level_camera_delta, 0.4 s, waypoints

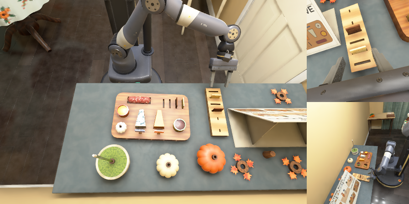R 329 640 387, -1 75 -66, -100 0 1, 62. Base. Camera 734, 2 91 41, 100 -2 0

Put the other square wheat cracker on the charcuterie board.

R500534469500500500494 B500500500
